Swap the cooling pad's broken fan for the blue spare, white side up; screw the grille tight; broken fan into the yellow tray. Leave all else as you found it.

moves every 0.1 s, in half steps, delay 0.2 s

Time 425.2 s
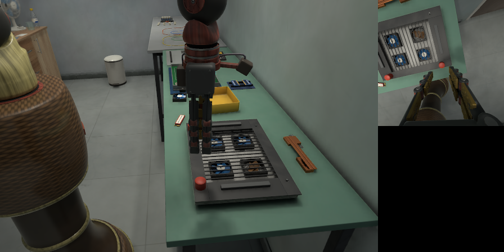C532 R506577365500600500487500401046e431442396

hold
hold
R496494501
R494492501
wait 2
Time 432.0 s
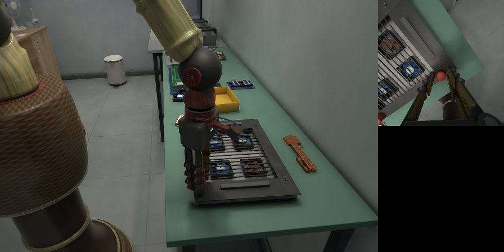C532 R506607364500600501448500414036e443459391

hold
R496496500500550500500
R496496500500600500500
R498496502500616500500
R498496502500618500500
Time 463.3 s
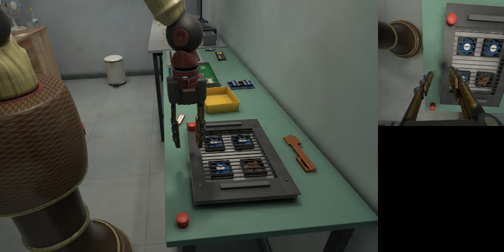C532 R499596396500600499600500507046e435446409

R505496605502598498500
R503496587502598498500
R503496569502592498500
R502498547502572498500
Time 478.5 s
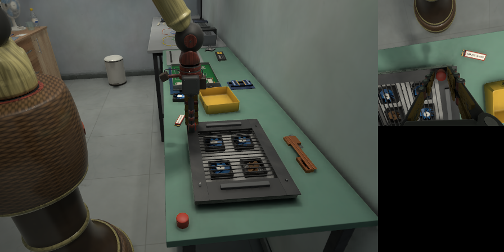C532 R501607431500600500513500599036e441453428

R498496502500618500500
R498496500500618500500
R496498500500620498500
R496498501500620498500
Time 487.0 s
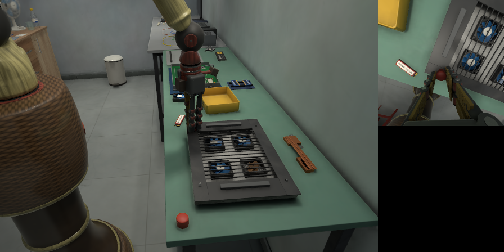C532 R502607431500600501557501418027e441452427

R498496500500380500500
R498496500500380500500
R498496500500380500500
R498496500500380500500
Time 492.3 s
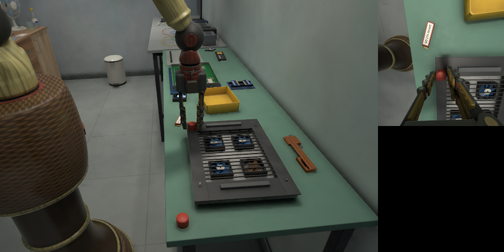C532 R501606431499600500600500498036e441452428

R498496500500618498500
R496498500500612500487
R498498500500584500500
R498496502500548500500
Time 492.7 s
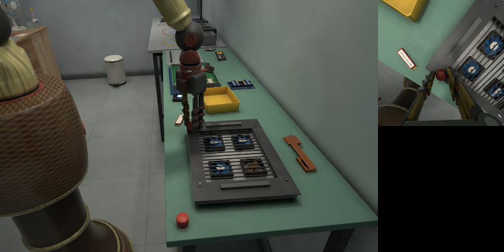C532 R502606431500600500561500420036e440452428

R498496502500518500500
R496496501500494500500
R496496500500448500500
R496496500500404500500
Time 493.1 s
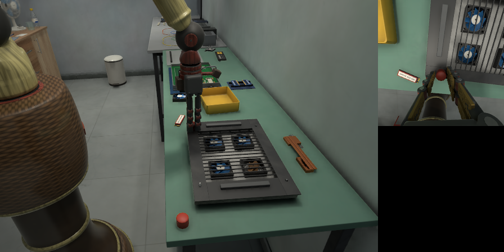C532 R502606431500600500523500403031e441453428

R496496500500384500500
R498496500500382500500
R498496500500382500500
R498496500500380500500
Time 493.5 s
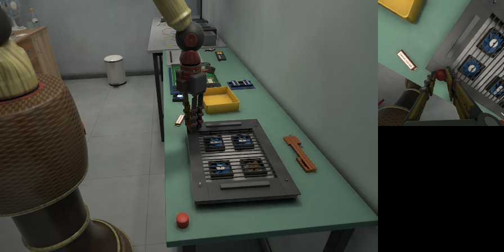C532 R501606431499600500574501432027e441453428

R498496500500380500500
R498496502500380500500
R498496502500382500500
R498496500500382500500
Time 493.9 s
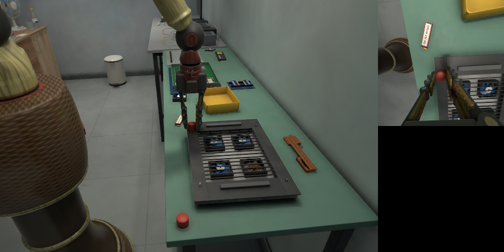C532 R501606431499600500599501516027e441453428

R498496500500380500500
R498496500500380498500
R498496502500382498500
R498496502500382500500
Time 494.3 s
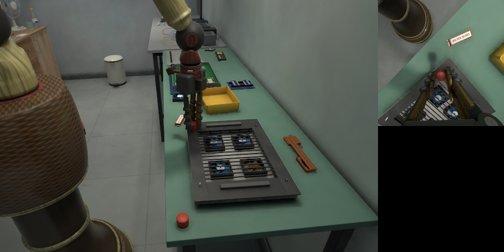C532 R501606431499600500549500587027e441453428

R498496502500380500500
R498496502500380500500
R498496502500380500500
R498496502500382500500
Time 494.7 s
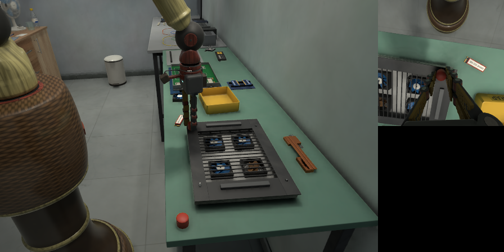C532 R502606431500600500462500593027e440452428

R496496501500382498500
R496496501500380498500
R496496501500380500500
R498496502498382500500
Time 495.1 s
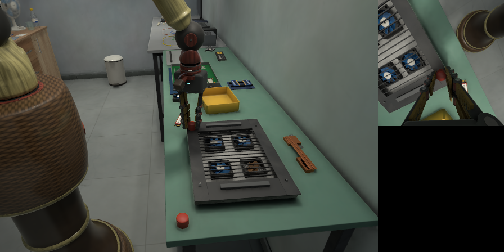C532 R502606431500600500404500528027e440452427

R498496502500382500500
R496496500500380500500
R496496500500380500500
R496496500500388500500
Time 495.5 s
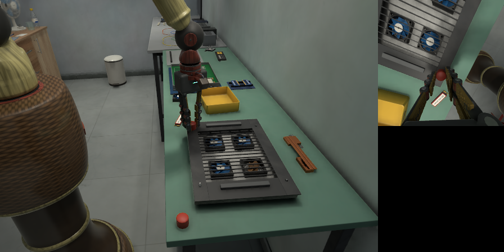C532 R502606431500600500418500442027e440452428

R498496502500420500500
R498496500500456500500
R498492500500480500500
R496488500
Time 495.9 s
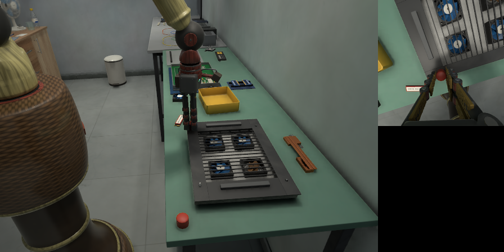C532 R502606431500600500482500402027e440452427

hold
hold
R498496502
hold
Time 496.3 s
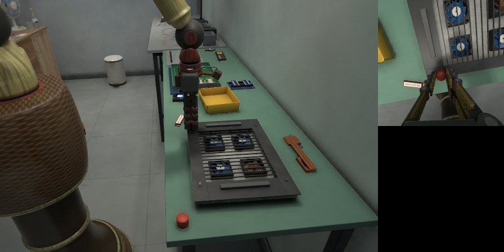C532 R501605431500600500491500400027e439452427

R498494502500504500500
R497480510500520500500
R499466526500538498500
R499468560500552498500
R499480593500560500500
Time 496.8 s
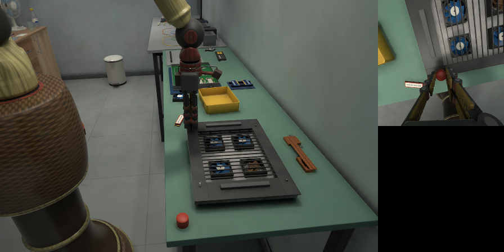C532 R501604432499600501485500401027e439451428

R500490613500564502500
R501496619500566500500
R500502617502566500500
R498508611502566498500
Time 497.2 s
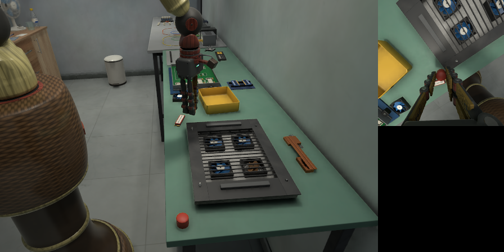C532 R502599450500600500445500417027e437449437

R496532584502566498500
R497554556502564498500
R499560526504564500500
R500550504502564500500
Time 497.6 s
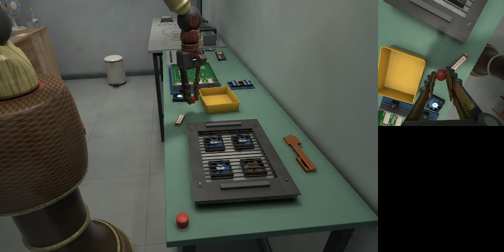C532 R502603473500600499412500453027e438454450

R499532496502550498500
R499516496502532498500
R498504498500516500500
hold
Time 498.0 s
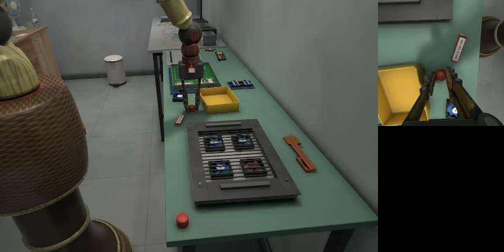C532 R502614477500600500400500496027e443461453

hold
R498498498
hold
hold
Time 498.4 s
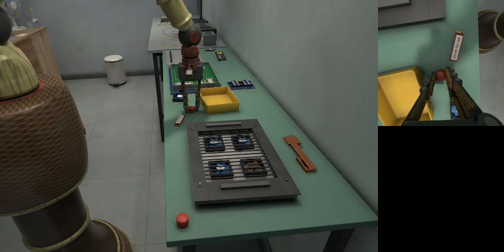C532 R502615477500600500400500503027e443462454

R498498498500500500515e519494506
hold
Re513498508
hold
hold
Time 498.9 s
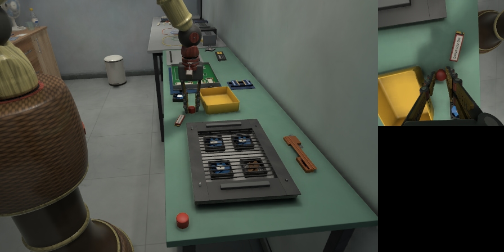C532 R502615476500600500400500503027e444461454

hold
hold
hold
hold
hold
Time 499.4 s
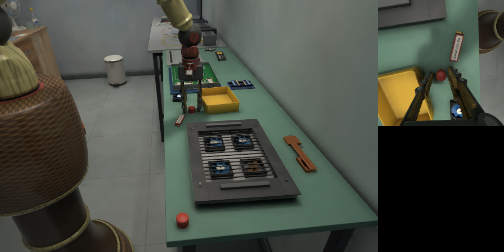C532 R502615476500600500400500503042e445461454

hold
hold
R498498498
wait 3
R498472498500526498500
R501446494500552498540
R516430472500560498540
R531434443500560498540
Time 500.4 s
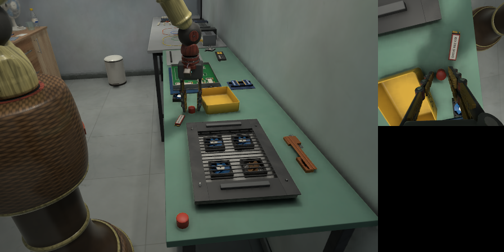C532 R502612476501600500401501516042e444460454

R549456415499562496540
R559482397497562496540
R564498391495560495540
R564500391493560495540
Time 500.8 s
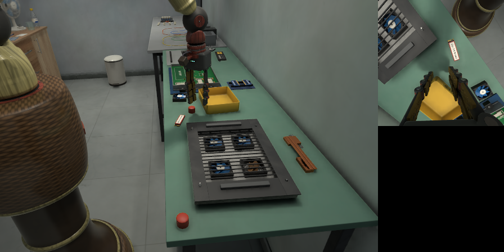C532 R510600462503600499419503559047e441452446

R560502395493560495540
R555506402493560495540
R542522425492560497540
R526536451496558498540
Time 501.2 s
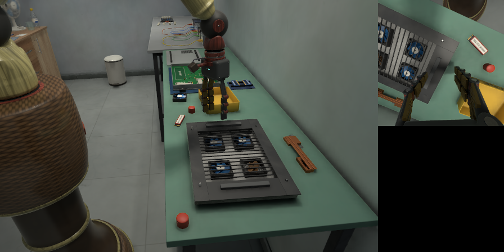C532 R524601439504600493454508588081e448457435

R511536477498546498540
R501526494498530500539
R496512501498514500500
hold
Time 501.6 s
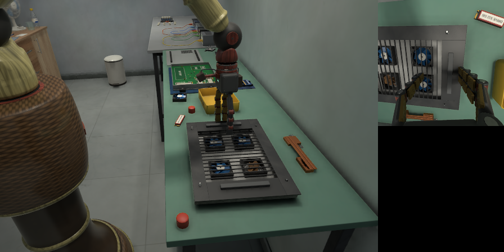C532 R530608430501600490491510599101e454465431

hold
R498496500
hold
hold
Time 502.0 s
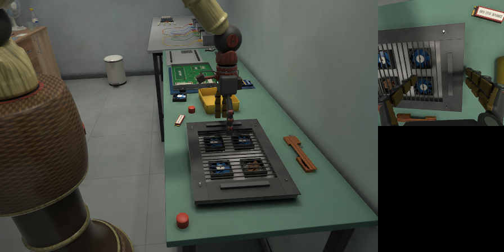C532 R529610430500599489495511599128e455466431

hold
hold
hold
R498496502
hold
hold
R496496501
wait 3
R498500500
R496502500500502500500
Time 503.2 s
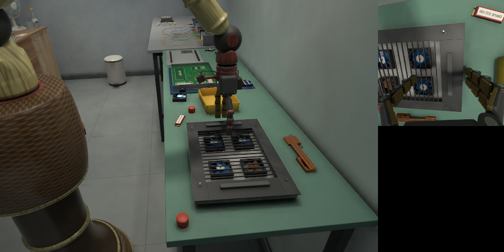C532 R529610430500599489494511599128e455466431

R496504500
R498506500
R498508500
R498506500
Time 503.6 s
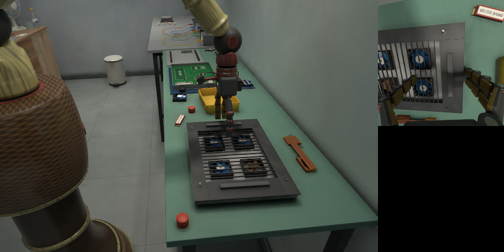C532 R529611430500599489495511599128e456467431

R496506500
R496506500
R496508500
R498506500
